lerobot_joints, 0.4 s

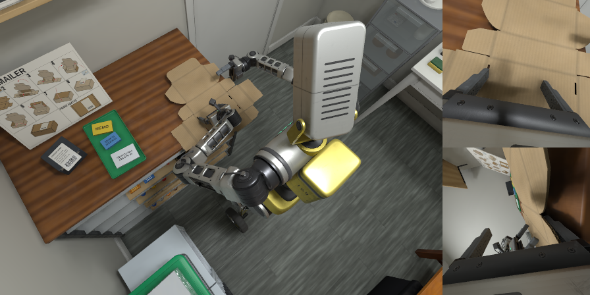R joints 44 26 -46 46 136 -74 -14, 545 -108 929, 11 99 -11, -1 -11 -99, 110. L joints 47 22 -83 108 7 -87 81, 454 29 885, 68 0 -73, -3 -100 -2, 110. Torso joints 473. Base. Camera 27 400 1921, 23 -26 -94, -66 -75 5
{"right_j1.pos": 44.1, "right_j2.pos": 26.4, "right_j3.pos": -45.9, "right_j4.pos": 45.9, "right_j5.pos": 136.5, "right_j6.pos": -73.7, "right_j7.pos": -14.2, "right_grip.pos": 100, "left_j1.pos": 47.1, "left_j2.pos": 21.7, "left_j3.pos": -82.6, "left_j4.pos": 108.0, "left_j5.pos": 6.7, "left_j6.pos": -86.8, "left_j7.pos": 80.6, "left_grip.pos": 100, "t1.pos": 473.5, "forward.pos": 0.0, "left.pos": 0.0, "turn_left.pos": 0.0}

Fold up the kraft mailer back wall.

{"right_j1.pos": 43.2, "right_j2.pos": 29.5, "right_j3.pos": -46.3, "right_j4.pos": 53.7, "right_j5.pos": 135.2, "right_j6.pos": -70.3, "right_j7.pos": -10.5, "right_grip.pos": 100, "left_j1.pos": 45.9, "left_j2.pos": 21.6, "left_j3.pos": -83.3, "left_j4.pos": 106.1, "left_j5.pos": 5.4, "left_j6.pos": -84.8, "left_j7.pos": 81.0, "left_grip.pos": 100, "t1.pos": 473.2, "forward.pos": 0.0, "left.pos": 0.0, "turn_left.pos": 0.0}
